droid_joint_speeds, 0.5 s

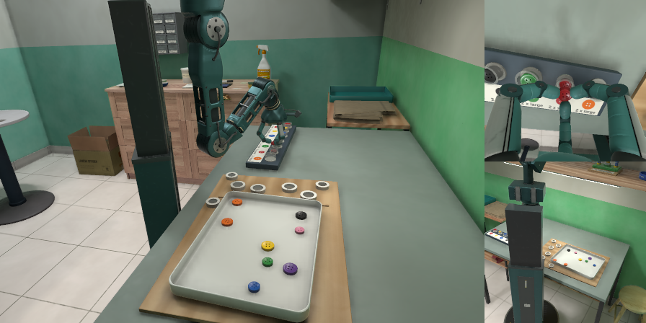R joints -25 -7 138 11 -92 167, 326 135 67, 0 0 -100, -75 -66 0, 19, tips 0 -18 136, 15 9 137, -15 9 137. Torso joints 749. Base. Camera -19 -975 509, 17 90 -41, 98 -21 -4

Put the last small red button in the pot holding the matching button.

[-0.01, -0.05, -0.07, 0.00, 0.12, -0.02, 0.97, 0.000, 0.000, 0.000, 0.000, 0.000, 0.000, 0.000, -0.002, 0.000, 0.000, 0.000, 0.000, 0.000]
